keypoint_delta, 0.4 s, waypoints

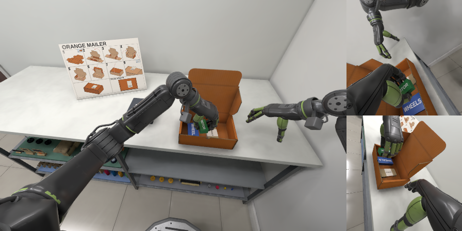R 346 422 337, -1 100 -1, -62 0 79, 96, tips 15 -14 122, 21 107 124, 4 108 124, -13 108 121, -28 105 101. L 120 430 353, 0 100 9, -100 0 2, 27, tips 16 -24 124, 21 -67 125, 4 -66 125, -13 -64 122, -28 -63 109. Base. Head 7 46. Camera 1337, 0 72 70, 100 0 0

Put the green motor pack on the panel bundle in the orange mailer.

R500500500t500500499m500500500r500500500l500500500 L553542513517500501487499502t499491498i500503499m500503499r500502500l500500500 B500500500
